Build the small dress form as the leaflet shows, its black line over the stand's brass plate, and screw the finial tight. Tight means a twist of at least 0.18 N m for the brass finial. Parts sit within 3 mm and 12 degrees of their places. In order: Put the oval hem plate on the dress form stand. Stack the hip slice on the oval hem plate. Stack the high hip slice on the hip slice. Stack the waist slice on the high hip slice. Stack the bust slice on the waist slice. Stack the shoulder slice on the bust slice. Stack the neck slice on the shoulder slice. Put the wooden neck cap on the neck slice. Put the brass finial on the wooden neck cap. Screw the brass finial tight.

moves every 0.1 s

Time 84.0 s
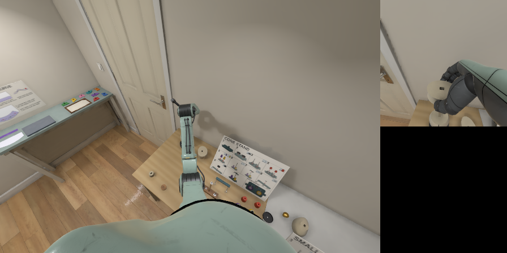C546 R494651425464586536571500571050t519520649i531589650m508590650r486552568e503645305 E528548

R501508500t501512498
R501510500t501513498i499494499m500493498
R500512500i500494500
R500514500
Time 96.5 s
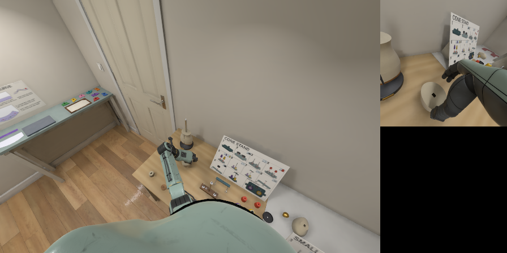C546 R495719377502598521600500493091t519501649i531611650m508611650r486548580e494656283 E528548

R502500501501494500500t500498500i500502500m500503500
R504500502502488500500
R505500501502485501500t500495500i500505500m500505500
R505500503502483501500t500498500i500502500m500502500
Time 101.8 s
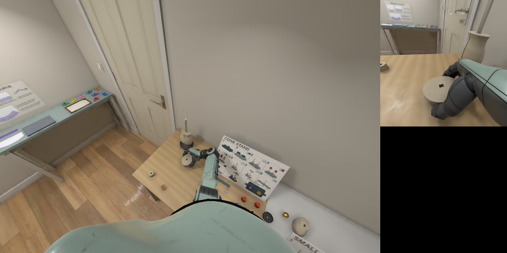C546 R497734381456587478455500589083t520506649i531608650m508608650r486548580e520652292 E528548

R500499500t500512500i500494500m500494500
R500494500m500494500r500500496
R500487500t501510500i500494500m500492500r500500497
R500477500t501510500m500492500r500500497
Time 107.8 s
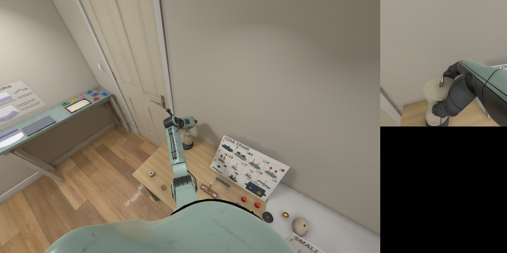C546 R493676424485587547593497536072t520510649i531601650m508603650r486551568e495647301 E528548

R500531500r500500501
R500526500501500500500
R501520500
R501513500t501506500m500497500
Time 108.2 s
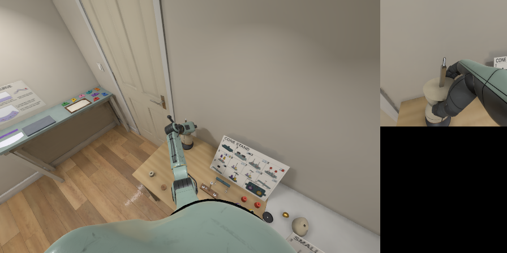C546 R493688424485587548593497536072t520510649i531601650m508603650r486551569e495648299 E528548

R501506500t500502500m500499500
Rt499500500i500501500m500501500
Rt499499500
Ri500502500m500501500
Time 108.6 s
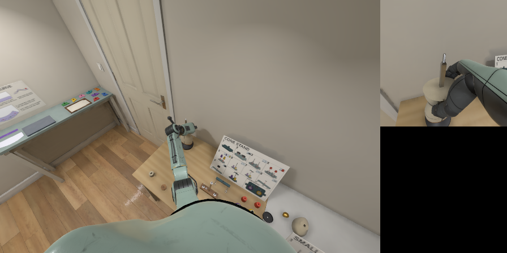C546 R493690424485587548593497536075t520508649i531601650m508604650r486551569e495648299 E528548

Rt500499500i500502500m500501500
Rt500498500i500504500m500503500
Rt500494500i500508500m500507500r500499503
Rt500490500i500510500m500509500r500498506
Rt500493500r500499506
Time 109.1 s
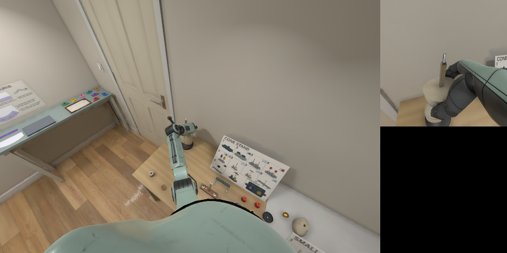C546 R493690424485587548593497536085t520504649i531608650m508609650r486550571e495648299 E528548

R499500500m500503500r500499506
Rr500499505
R500500500t500501500
hold
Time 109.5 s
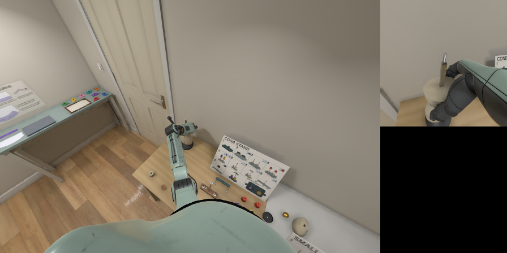C546 R493690424485587548593496536095t520499649i531613650m508613650r487548579e495648299 E528548

Rr500500501
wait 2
E492503
E470512
E446522
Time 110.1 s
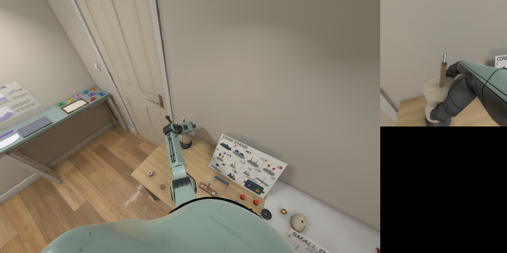C547 R486690424483587547592497539095t520499649i531613650m508613650r487549580e493648299 E526549

E434526
E446521
hold
hold
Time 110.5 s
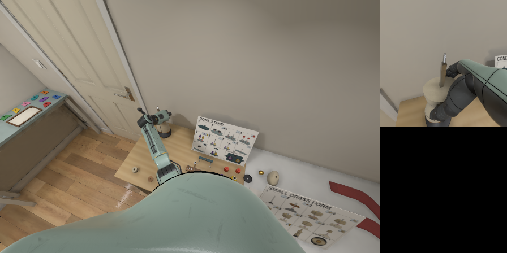C552 R442688416473587542580497560095t520499649i531613650m508613650r487549580e478647296 E512554

hold
hold
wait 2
R501497499t500499500i500501500m500501500
R505485492t500497500i500503500m500503500
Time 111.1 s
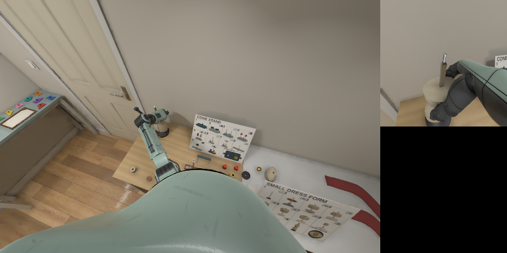C553 R440688415472587541579497561095t520499649i531613650m508613650r487549580e477647296 E512554

R511472485t500498500i500502500m500502500
R521468479499501499500t500496500i500505500m500505500
R530472476497502498500t500498500i500502500m500502500
R538486477495502498500t500495500i500504500m500505500
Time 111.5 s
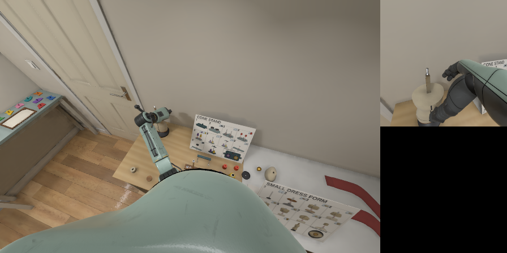C553 R448676407474587541580497560104t519495649i531618650m508618650r487549580e482651290 E512554

R544500479494503497500i500503500
R547507479494504496500
R547509479494504496500
R547510480493504496500
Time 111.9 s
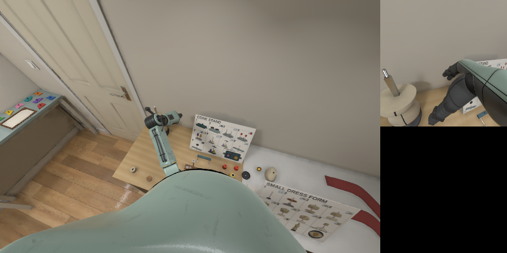C553 R468677397479592534583498556111t519491649i531621650m508621650r487549580e490655283 E512554

R547511480493504496500
R547512480494503496500
R547511481494503496500
R546510481493504496500
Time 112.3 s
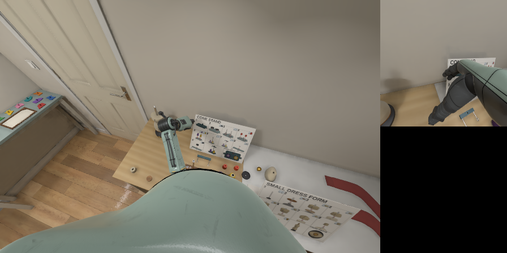C553 R487682390485595527585498552111t519491649i531621650m508621650r487549580e497658276 E512554

R546510480493504496500
R546510480494504496500
R547510480494504496500
R547509480494503496500
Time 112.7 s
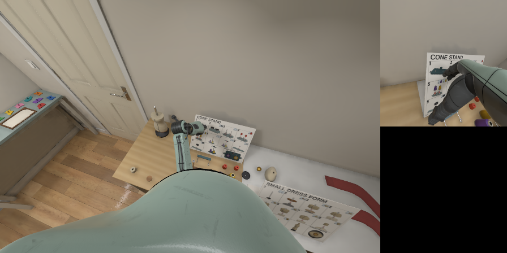C553 R510687380492598518588499547111t519491649i531621650m508621650r487549580e502660271 E512554

R546509480493503496500
R546509480493504496500
R547509480494504496500
R547509481494503496500
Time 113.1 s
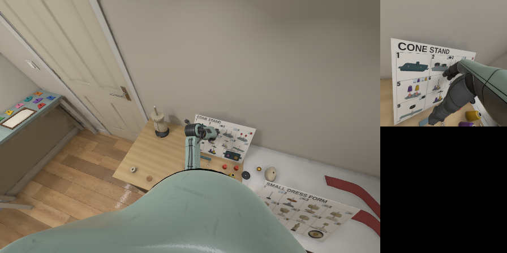C553 R531691370497600508590499543111t519491649i531621650m508621650r487549580e505661267 E512554

R546508481494503496500
R547509481494503496500
R547509482494503496500
R547509482493503496500
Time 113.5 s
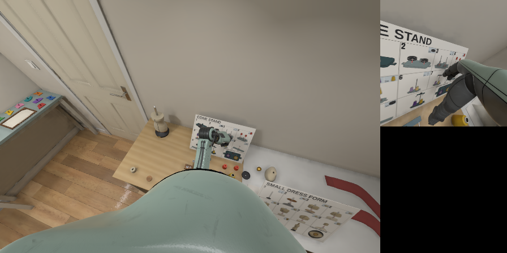C553 R552695362502600499592499539111t519491649i531621650m508621650r487549580e508661265 E512554

R548508483493503497500
R548508484494502497500
R548508485494502497500
R549508485494502497500
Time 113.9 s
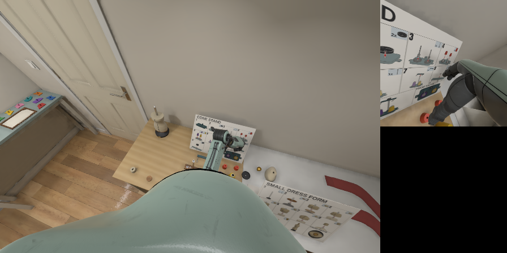C553 R574699354505599489593499536111t519491649i531621650m508621650r487549580e512660268 E512554

R549508486494502496500
R549508487494502496500
R550507488493502497500
R550507488493502497500
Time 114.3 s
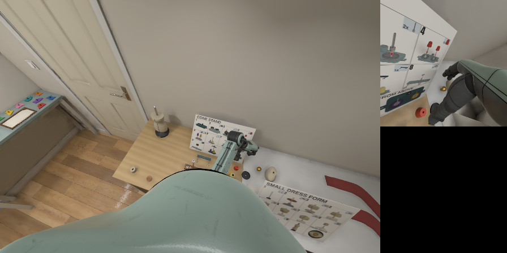C553 R596702347508597478594500533111t519491649i531621650m508621650r487549580e519658273 E512554

R550507488494501497500
R550508489494501497500
R550509489494501497500
R550510489494501497500
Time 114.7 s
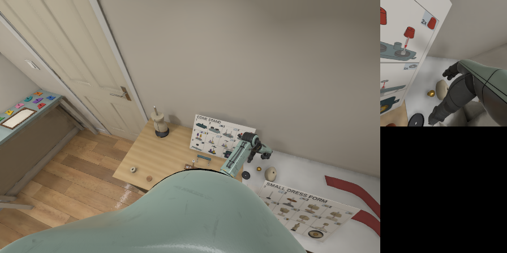C553 R615705342510595470595500531111t519491649i531621650m508621650r487549580e530654280 E512554

R549512489494501498500
R546515489495500498500
R543518488496500497500
R533522489497500497500
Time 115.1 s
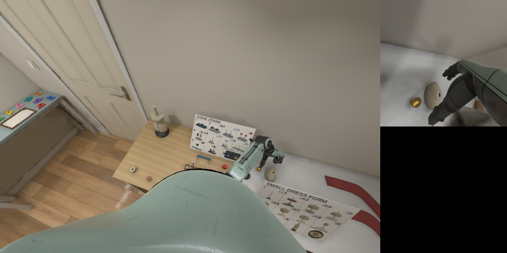C553 R638713335511591460595501530111t519491649i531621650m508621650r487549580e542647286 E512554

R521522491498500498500
R510514495
R503504500
hold
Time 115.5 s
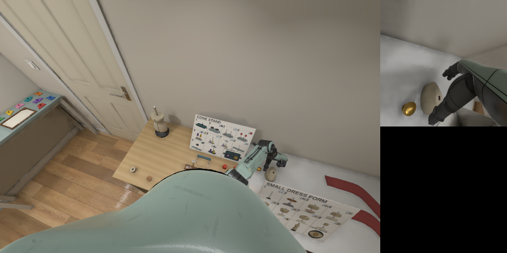C553 R645719333512590458595501530111t519491649i531621650m508621650r487549580e547644288 E512554

hold
R503520491
R506538482
R506540481
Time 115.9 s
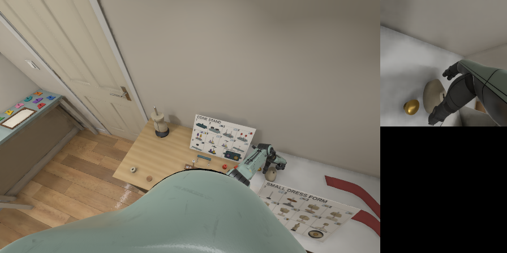C553 R646727329512590458595501530111t519491649i531621650m508621650r487549580e549643288 E512554

R505531486
R502517492
R499505498
hold
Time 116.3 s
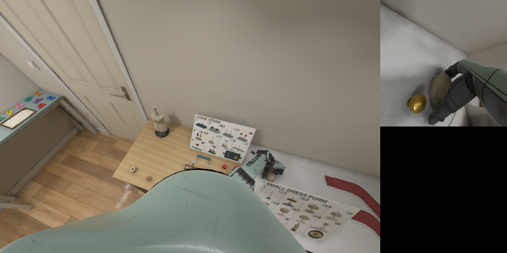C553 R647736325513590459595500530111t519491649i531621650m508621650r487549580e553641288 E512554

Rt500502500i500499500m500498500
Rt500505500i500496500m500495500
Rt500508500i500493500m500491500
Rt500510500i500491500m500490500
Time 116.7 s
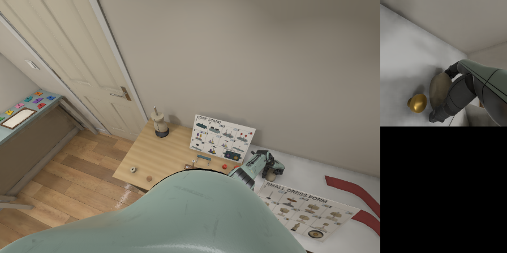C553 R647736325513590459595500530101t520496649i531617650m508616650r487549580e552641288 E512554

Rt500510500i500490500m500489500
Rt500511500i500490500m500489500
Rt500504500i500496500m500495500
Rt500499500i500501500m499500500
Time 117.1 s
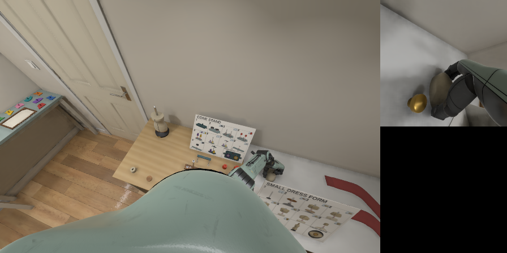C553 R647736325513590459595500530082t520504649i531609650m508604650r487549580e553641288 E512554

Rt500504500i499499500m500501500r500500499
Rt500509500i499497500m500497499r500500496
R500499500t500512500i499495500m500495499
R501494500m500496500r500500496
R501487500t501511500i500490500m500495500r500500497
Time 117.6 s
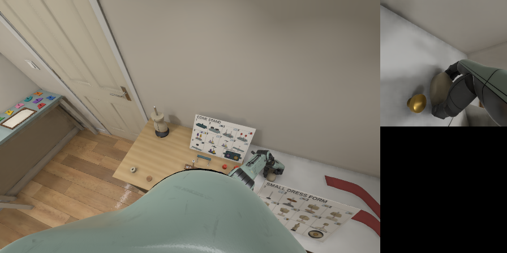C553 R647735325513590459595500530079t519507649i531610650m508602649r487549576e552642288 E512554

R500477500r500500497
R499472500t501511500m500495500r500501497
R499481500t501512500i499491501r500501497
R500494500r500501497
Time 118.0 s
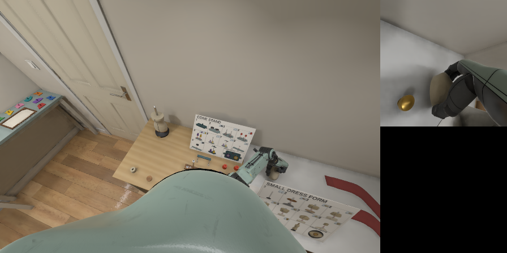C553 R647725325513590459595500530076t519508649i531608650m508599650r487549572e548646285 E512554

hold
Ri499492500r500501497
R497498500
R483492503
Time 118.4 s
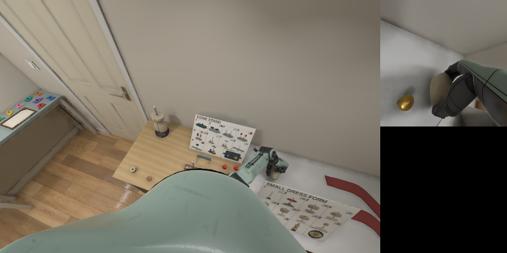C553 R646725325513590459595500530074t519509649i531607650m508598650r486551568e547646284 E512554

R467486508t502512500i499492500r500501499
R457483511500499500500
R452481512500499501500
R451482511
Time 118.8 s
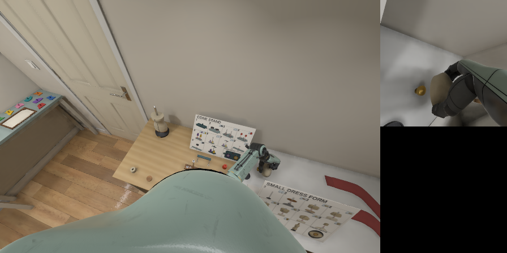C553 R630718329513591460595500531073t520510649i531607650m508598650r486551568e534653279 E512554

R451483512
R450484512500499501500
R449484513t501509499
R449485513499499501500
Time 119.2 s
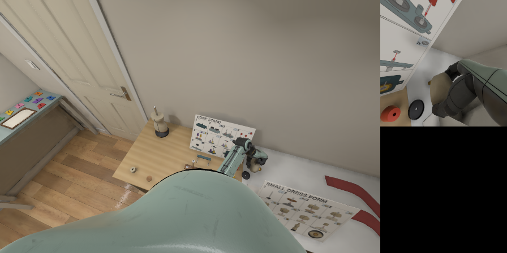C553 R610711334514591460595500532073t520510649i531607650m508598650r486551568e521658274 E512554

R449486514499499501500t501508500i499493500
R449489513499498501500t501507500i499495500
R449490514t501505500m500500499
R448492514500498500500t501504500i500496500m500501500r500499502
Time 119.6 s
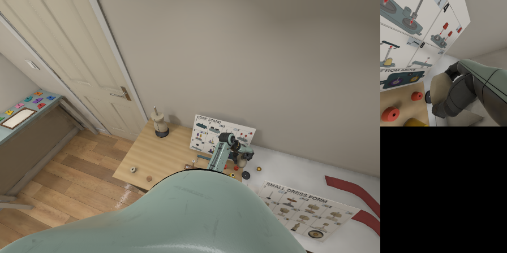C553 R585705340515590460594500535073t520509649i531606650m508598650r486551568e514659271 E512554

R447493515500498500500r500499503
R447496515499498500500t500504500r500499503
R448498516499497500500
R448500516499497500500t500505500i499495500m500499500
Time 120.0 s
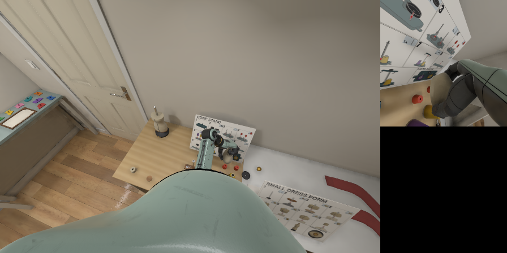C553 R562703346519590461592498539075t520509649i531607650m508599650r486550571e508660270 E512554

R447502516500497500500
R448504516500497500500t500507500i499494500m500498500
R448506517500497500500
R448507518500497501500t500506500m500499500
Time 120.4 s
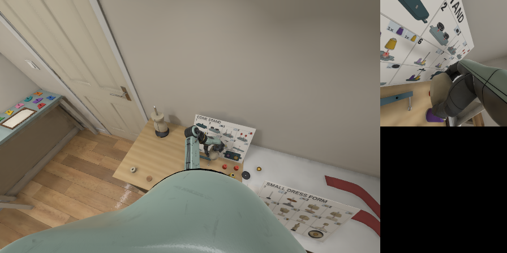C553 R540705353522590462590496544074t519509649i531606650m508598650r486550571e504659273 E512554

R448509517500496501500i500495500
R448511516500496500500
R448512514500496500500t501505500r500500501
R448513512500496501500i499496500
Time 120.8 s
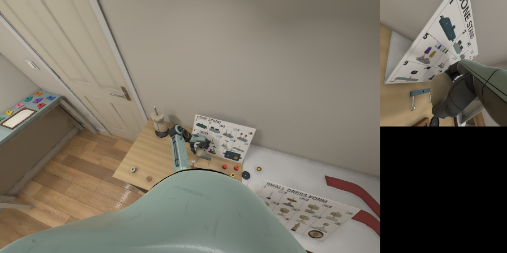C553 R517709360525589463587496549074t519509649i531606650m508598650r486550571e498658279 E512554

R448515509500495502500m500501500
R448516504500495502500r500499501
R449517500500495501500t500505500
R449518495500494501500m500499500
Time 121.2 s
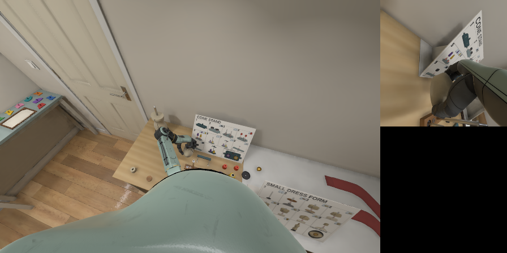C553 R494716362528589465583496555075t520509649i531607650m508599650r487549572e490655283 E512554

R450519492500493502500t500506500i499495500
R454522489499494502500r500501500
R458523488499494501500r500501499
R466523490499495501500t501506500
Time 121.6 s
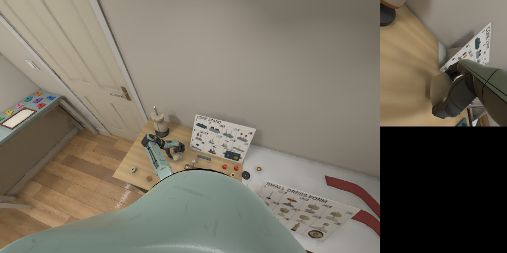C553 R474726357531589467577497564075t519509649i531607650m508598650r486550572e482653284 E512554

R476523491499497501500
R486520495t501505500
R494516497500499501500t500504500i500496500
R498508499t500501500i500499500
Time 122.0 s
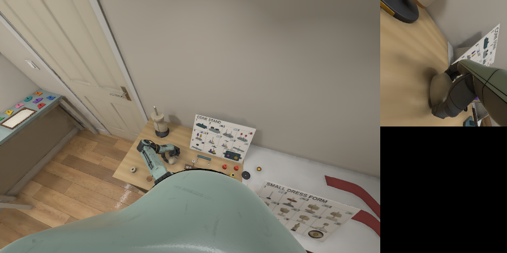C553 R467735354532589467575498566075t520508649i531607649m508598650r486550571e477651286 E512554

Rt499500500i500501500m500501500
R500500500t500499500
Ri500501500m500502500
Rt500499500i500501500m500502500
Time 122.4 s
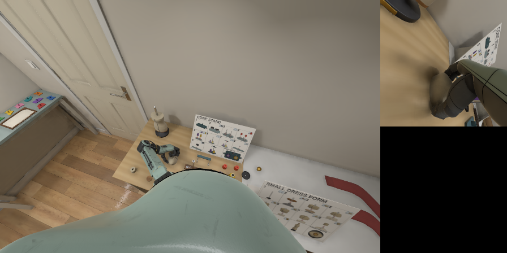C553 R467736355531589467575498566078t520507649i531608649m508600650r486550571e477651287 E512554

Rt500497500i500503500m500504500
Rt500494500i500506500m500509500r500499502
Rt500491500i500508500m500513500r500499505
Rt500491500i500508500m500513500r500499506
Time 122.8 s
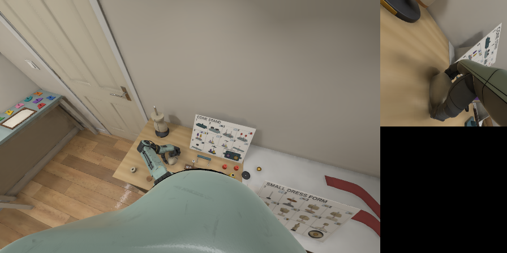C553 R467736354531589467575498566094t520500649i531616650m508611650r487549575e477651286 E512554

Rr500499505
Ri500501500m500504500r500499503
R500498501i500498500r500500502
R496487505
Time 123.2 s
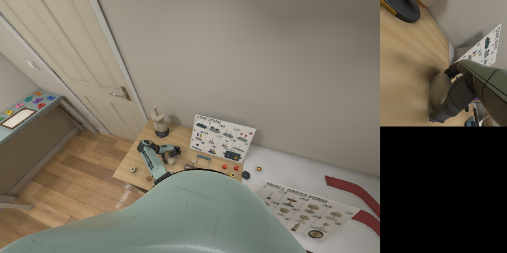C553 R467735355531589467575498566102t519495649i531617650m508616650r487548579e477651286 E512554

R491474510r500500501
R486462514
R485458515
R490472511
